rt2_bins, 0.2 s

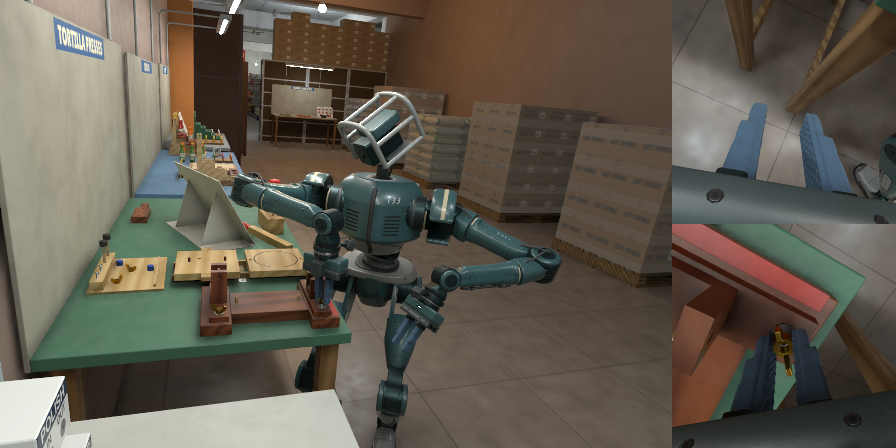R 449 -53 874, 1 0 -100, 30 96 1, 15. L 415 162 775, 40 -41 -82, -71 -70 0, 28. Base. Camera 1438 218 1387, -93 -24 -29, -27 96 8

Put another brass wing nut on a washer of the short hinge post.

0 129 127 125 127 129 128 231 128 128 128 128 128 128 190 128 128 128
